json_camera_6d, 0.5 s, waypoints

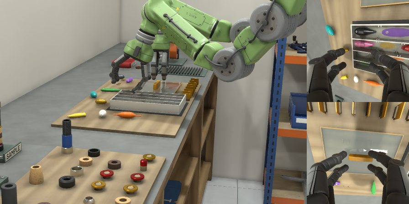R 23 -102 1868, -3 97 26, -10 26 -96, 47, tips 18 -31 146, 18 31 147, -18 31 147, -18 -31 147. L -88 -60 1655, -38 88 27, 90 42 -11, 57, tips 18 36 147, 18 -36 147, -18 -36 147, -18 36 147. Base. Camera 1262, 3 -96 -26
{"right": {"position": [0.023, -0.102, 1.868], "rotation": [0.995, 0.051, -0.089, -0.099, 0.255, -0.962], "gripper": 0.047, "thumb": [0.018, -0.031, 0.146], "index": [0.018, 0.031, 0.147], "middle": [-0.018, 0.031, 0.147], "ring": [-0.018, -0.031, 0.147]}, "left": {"position": [-0.088, -0.060, 1.655], "rotation": [0.211, -0.196, 0.957, 0.898, 0.425, -0.111], "gripper": 0.057, "thumb": [0.018, 0.036, 0.147], "index": [0.018, -0.036, 0.147], "middle": [-0.018, -0.036, 0.147], "ring": [-0.018, 0.036, 0.147]}, "base": [0.000, 0.000, 0.000]}

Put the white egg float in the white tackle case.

{"right": {"position": [0.023, -0.102, 1.867], "rotation": [0.995, 0.051, -0.089, -0.099, 0.256, -0.962], "gripper": 0.047, "thumb": [0.018, -0.031, 0.147], "index": [0.018, 0.031, 0.147], "middle": [-0.018, 0.031, 0.147], "ring": [-0.018, -0.031, 0.147]}, "left": {"position": [-0.120, -0.043, 1.604], "rotation": [0.682, -0.110, 0.723, 0.688, 0.432, -0.583], "gripper": 0.046, "thumb": [0.018, 0.032, 0.147], "index": [0.018, -0.031, 0.147], "middle": [-0.018, -0.032, 0.147], "ring": [-0.018, 0.032, 0.147]}, "base": [0.000, 0.000, 0.000]}
